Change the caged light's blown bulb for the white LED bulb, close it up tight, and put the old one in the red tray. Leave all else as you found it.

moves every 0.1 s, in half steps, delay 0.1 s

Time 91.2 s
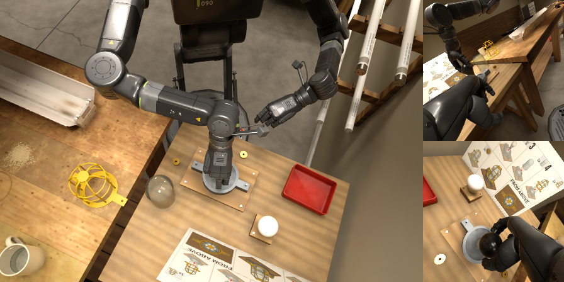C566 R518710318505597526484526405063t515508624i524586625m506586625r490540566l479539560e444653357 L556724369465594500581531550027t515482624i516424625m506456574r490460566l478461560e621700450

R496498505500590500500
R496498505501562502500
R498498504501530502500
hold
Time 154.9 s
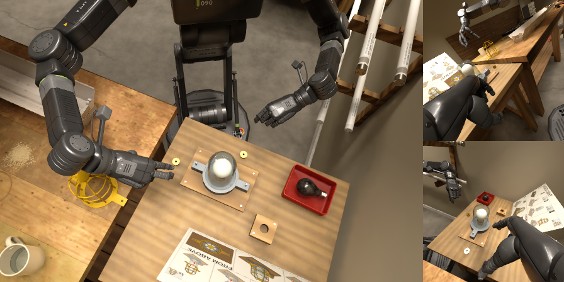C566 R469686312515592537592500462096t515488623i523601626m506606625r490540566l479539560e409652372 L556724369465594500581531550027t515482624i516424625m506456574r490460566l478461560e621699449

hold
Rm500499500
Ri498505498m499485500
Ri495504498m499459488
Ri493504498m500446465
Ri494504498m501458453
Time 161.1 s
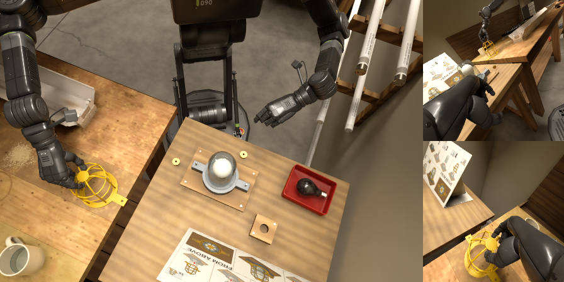C566 R420700307529596502507500400019t515523624i515571626m506543575r490540566l478539560e382647405 L555724369465594499581531550027t515482624i516424625m506456574r490460566l478461560e621699450

Rt500504500i500493500
Rt500504499i501494498m500500499
Rt501512497i502487496m500500497r500500497l501501498
Rt502519494i503481493
Rt502520494i503480494m500500497r500500497l501500497
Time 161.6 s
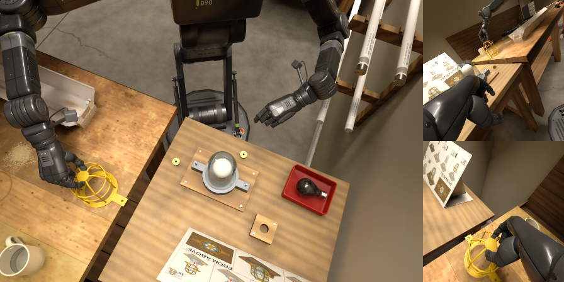C566 R420700306529596502507500400015t515525624i515567625m506543573r490540565l479539558e382647405 L555724369465594499581531550027t515482624i516424625m506456574r490460566l478461560e621699450

R503494501t502520494m500500497r500500497l500500498
R503490501m500500497r500500497l500500498
R503482501i502480493m500500497r500500497l500500498
R501472502m500500497r500500497l501501498
R501458502
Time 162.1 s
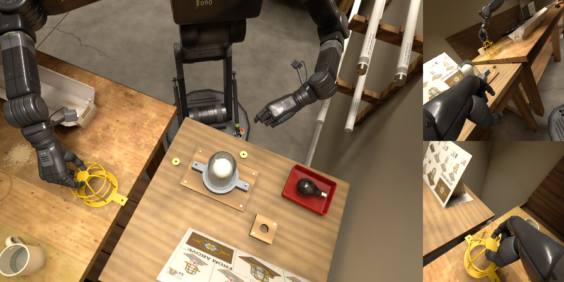C566 R420699306529596502507500400014t515526624i515567625m506544568r490540561l479540555e382646405 L555724369465594500581531550027t515482624i516424625m506456574r490460566l478461560e621699450

R501444502m500500497r500501497l500501498
R503432501
R503424501
R506418501m500501498r499501499l500501498
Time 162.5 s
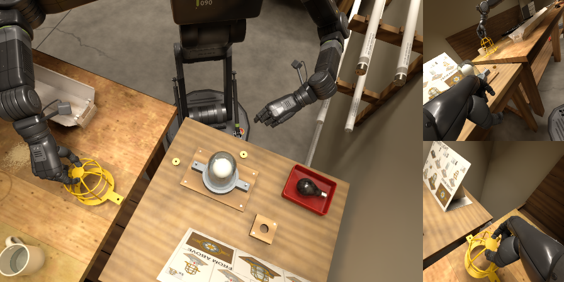C566 R420690307529596502507500400014t515526624i515566625m507544565r490541558l479541553e381645405 L555724369465594500581531550027t515482624i516424625m506456574r490460566l478461560e621699450

R507416503
R511416503
R518420503t501520494r500502499e506484482
R531428504e507484481
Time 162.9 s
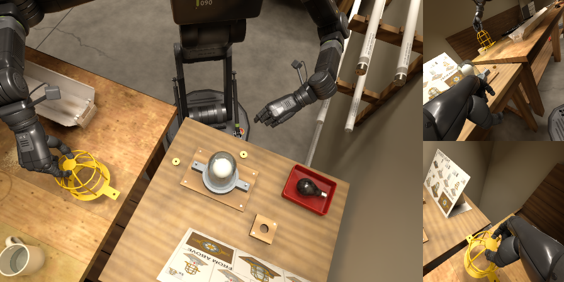C566 R420674307529596502507500400015t515526624i515566625m507545563r490542557l478542551e382643404 L555724369465594499581531550027t515482624i516424625m506456574r490460566l478461560e621699450

R545438508
R559452508502498499500
R575462510
R585474511
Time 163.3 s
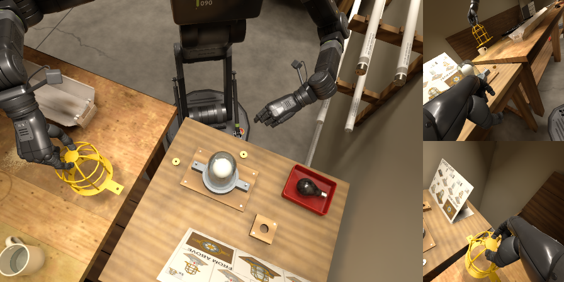C566 R428662308529596502508500400015t515526624i515566625m507545563r490543556l478542551e383640400 L555724369465594500581531550027t515482624i516424625m506456574r490460566l478461560e621699449

R592484511
R597490513500498500500
R600494513
R600496513
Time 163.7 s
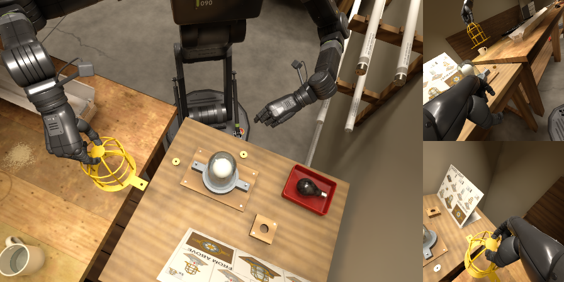C566 R445659309529596503508500400015t515526624i515566625m507545563r490543556l478542551e387640394 L555724369465594500581531550027t515482624i516424625m506456574r490460566l478461560e621699449

R598498514e530496458
R597498513500498500500e535492455
R598496514
R598496514
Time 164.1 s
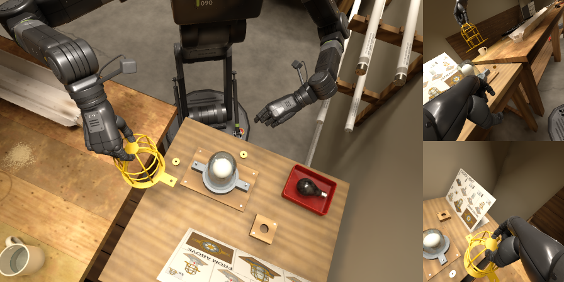C566 R464659312529596503509501400015t515526624i515566625m507545563r490543556l478542551e393640386 L556724369465594500581531550027t515482624i516424625m506456574r490460566l478461560e621699449

R598496514
R597496513
R597496513498498501500
R598498514
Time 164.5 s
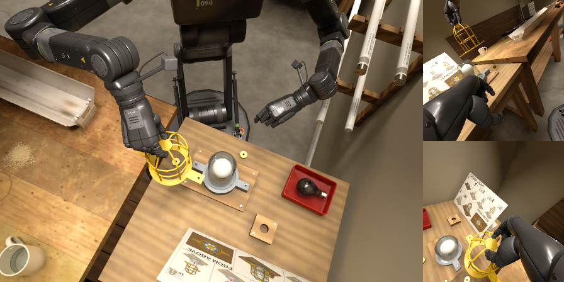C566 R483659314529596503510501400015t515526624i515566625m507545563r490543556l478542551e402640376 L556724369465594500581531550027t515482624i516424625m506456574r490460566l478461560e621699449

R597498515500498500500
R591498514e562490459
R588500513
R576506512
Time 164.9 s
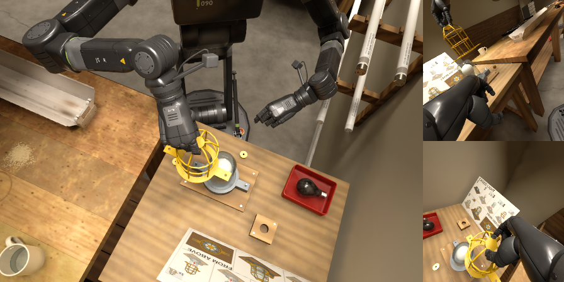C566 R502659316529596504511501401015t515526624i515566625m507545563r490543556l478542551e415639367 L556724369465594500581531550027t515482624i516424625m506456574r490460566l478461560e621700449

R564510512499498498500
R547520508
R535528507
R519536505
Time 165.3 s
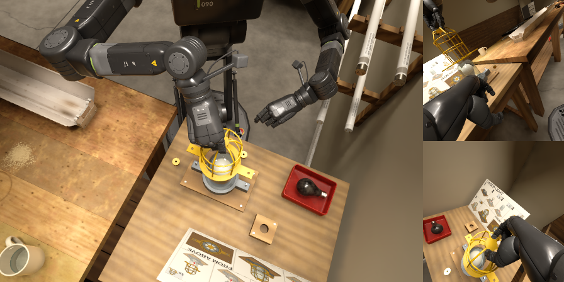C566 R516662318529596504512500401015t515526624i515566625m507545563r490543556l478542551e425639362 L556724369465594499581531550027t515482624i516424625m506456574r490460566l478461560e622700449

R509542504
R502550503
R499556503
R498556504e494526506
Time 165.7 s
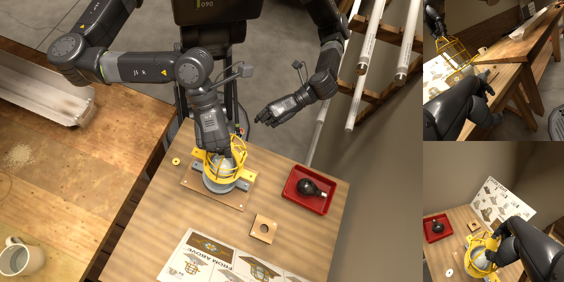C566 R519670318529596504512500401015t515526624i515566625m507545563r490543556l478542551e427644361 L556724369465594500581531550027t515482624i516424625m506456574r490460566l478461560e622700449

R498556504e494522506
R497550502
R498546501
R498532501
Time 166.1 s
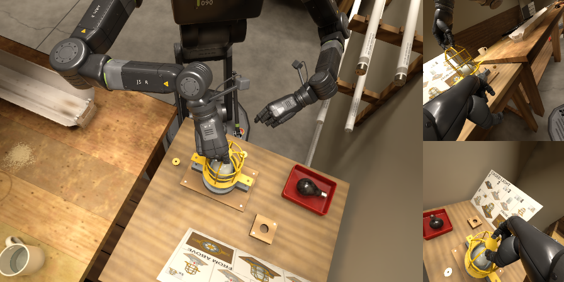C566 R519682319529596504512500401015t515526624i515566625m507545563r490543556l478542551e425649362 L556725369465594500581531550027t515482624i516424625m506456574r490460566l478461560e621699450

R499524503
R498516504
R498508501
hold
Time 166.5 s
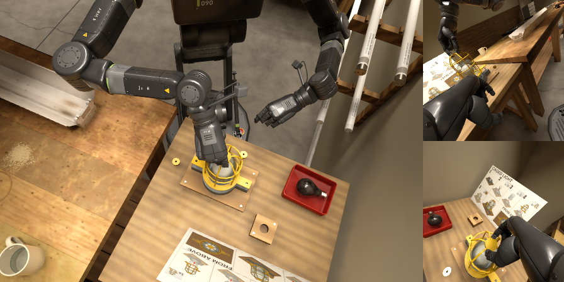C566 R519688319529596504512500401015t515526624i515566625m507545563r490543556l478542551e425652363 L556724369465594500581531550027t515482624i516424625m506456574r490460566l478461560e621699450

hold
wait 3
R498496504
R496496505
hold
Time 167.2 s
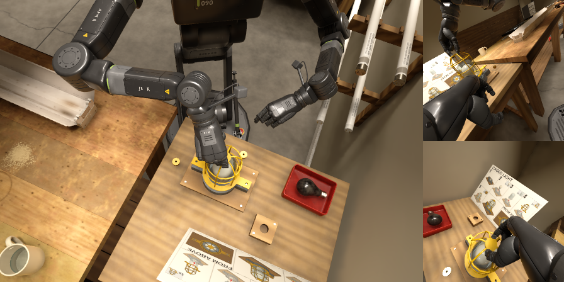C566 R518689318529596504512500401015t515526624i515566625m507545563r490543556l478542551e425653363 L556724369465594500581531550027t515482624i516424625m506456574r490460566l478461560e621699449

hold
hold
R500498500500498500500
hold
R500502500500498500500
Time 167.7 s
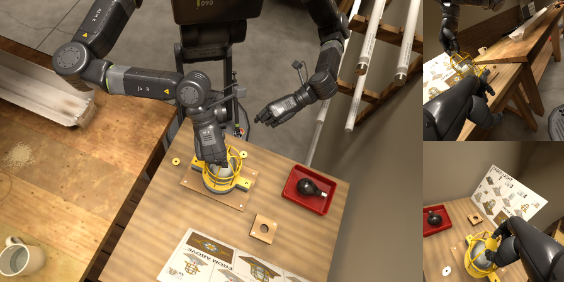C566 R518689318529596504512500401015t515526624i515566625m507545563r490543556l478542551e425653363 L556724369465594500581531550027t515482624i516424625m506456574r490460566l478461560e621699449

R498504501
R498506501
R497504502
R498502504
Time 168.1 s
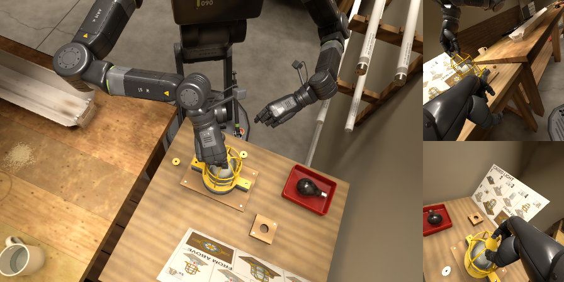C566 R518690318529596504513500401015t515526624i515566625m507545563r490543556l478542551e425653363 L556724369465594500581531550027t515482624i516424625m506456574r490460566l478461560e621699449

hold
hold
hold
R498504501
R498512501
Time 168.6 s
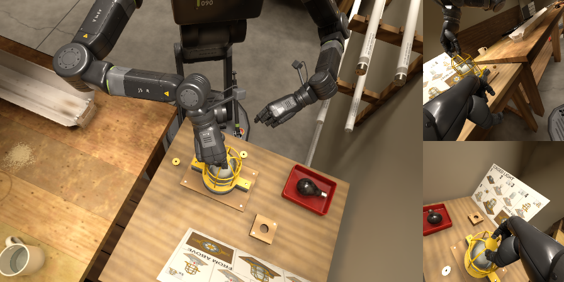C566 R518690318529596504513500401015t515526624i515566625m507545563r490543556l478542551e425654363 L556724369465594500581531550027t515482624i516424625m506456574r490460566l478461560e621699449

R498518501
R499516503
hold
hold
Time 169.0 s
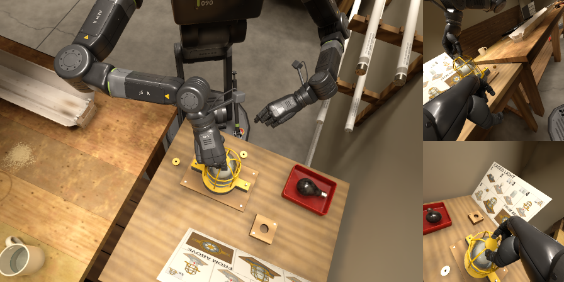C566 R518694318529596504513500401015t515526624i515566625m507545563r490543556l478542551e425655364 L556724369465594500581531550027t515482624i516424625m506456574r490460566l478461560e621699449

hold
R499498503t501516496i503485496
Rt500505499i501495499
Rt500499500i500501500
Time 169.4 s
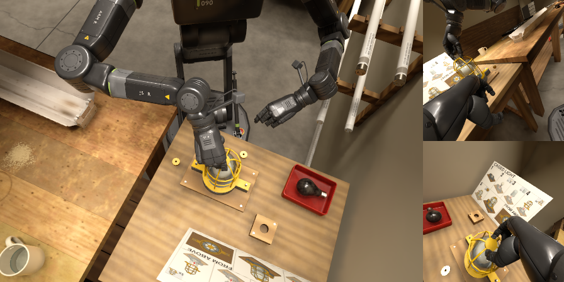C566 R518694318529596504513500401015t515526624i515567625m507545563r490543556l478542551e425656364 L556724369465594500581531550027t515482624i516424625m506456574r490460566l478461560e621699449

Rt500499500
Rt500499500i500502500
R498498501t500498500i500502500
Rt500495500i500506500m500500502r500499501l500499501
Rt500494500i500506500m500499506r500499502
Rt500497500m500498507r500498506l501498505
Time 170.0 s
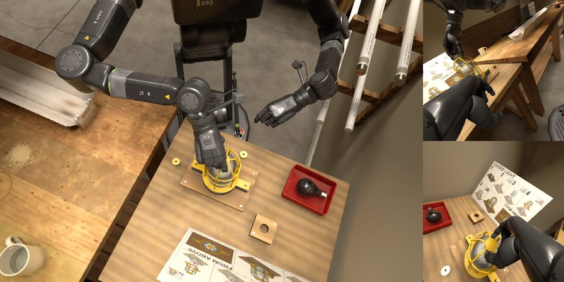C566 R518694318529596504513500401023t515520624i515572626m507544564r490543556l478541551e425656364 L556724369465594500581531550027t515482624i516424625m506456574r490460566l478461560e621699449

Rm500499507r500499504l501499504
Rm500500505r500499507l501499506
Rr500499505
Rm500501502r500499503l500499503
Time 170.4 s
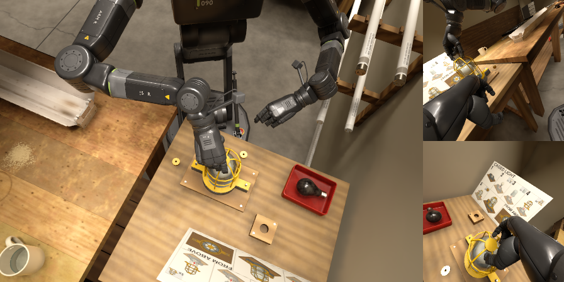C566 R518694318529596504513500401026t515518624i515575626m507543573r490541564l479539557e425656364 L556724369465594500581531550027t515482624i516424625m506456574r490460566l478461560e621699449

Rr500500501
Rl500500501
Rr500500501
R499486503t500501500i500499500 L498498497502500499500t500498500i500502500
R499468503 L493500488503496498500t500492499i500508499m500500499r500500499l501500499
R493452507 L489500479508494497500t500497500i500503500m499500500r500499500l501500500
